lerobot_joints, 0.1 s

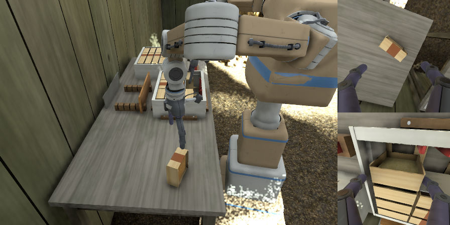R joints 88 45 -121 100 -57 -24 43, 411 -377 118, 25 -17 -95, -16 96 -21, 112, tips 0 -64 147, 0 65 147. L joints 112 44 -123 117 -67 6 100, 345 307 236, 0 0 -100, -49 87 0, 111, tips 0 64 146, 0 -64 146. Torso joints 631. Base. Camera 212 857 728, 22 -78 -58, -97 -24 -4
{"right_j1.pos": 88.3, "right_j2.pos": 45.0, "right_j3.pos": -121.2, "right_j4.pos": 100.1, "right_j5.pos": -57.2, "right_j6.pos": -24.3, "right_j7.pos": 42.7, "right_grip.pos": 89, "right_thumb_x.pos": 0.0, "right_thumb_y.pos": -64.2, "right_thumb_z.pos": 146.5, "right_index_x.pos": 0.0, "right_index_y.pos": 64.7, "right_index_z.pos": 146.5, "left_j1.pos": 112.4, "left_j2.pos": 43.8, "left_j3.pos": -123.4, "left_j4.pos": 117.1, "left_j5.pos": -67.0, "left_j6.pos": 6.4, "left_j7.pos": 99.5, "left_grip.pos": 88, "left_thumb_x.pos": 0.0, "left_thumb_y.pos": 64.1, "left_thumb_z.pos": 146.0, "left_index_x.pos": 0.0, "left_index_y.pos": -63.5, "left_index_z.pos": 146.5, "t1.pos": 631.0, "forward.pos": 0.0, "left.pos": 0.0, "turn_left.pos": 0.0}

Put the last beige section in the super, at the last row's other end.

{"right_j1.pos": 89.9, "right_j2.pos": 47.3, "right_j3.pos": -119.9, "right_j4.pos": 102.0, "right_j5.pos": -57.5, "right_j6.pos": -21.7, "right_j7.pos": 42.1, "right_grip.pos": 87, "right_thumb_x.pos": 0.0, "right_thumb_y.pos": -64.1, "right_thumb_z.pos": 146.6, "right_index_x.pos": 0.0, "right_index_y.pos": 63.1, "right_index_z.pos": 146.9, "left_j1.pos": 112.4, "left_j2.pos": 43.8, "left_j3.pos": -123.4, "left_j4.pos": 117.2, "left_j5.pos": -67.1, "left_j6.pos": 6.4, "left_j7.pos": 99.6, "left_grip.pos": 88, "left_thumb_x.pos": 0.0, "left_thumb_y.pos": 64.2, "left_thumb_z.pos": 146.0, "left_index_x.pos": 0.0, "left_index_y.pos": -63.2, "left_index_z.pos": 146.5, "t1.pos": 631.0, "forward.pos": 0.0, "left.pos": 0.0, "turn_left.pos": 0.0}
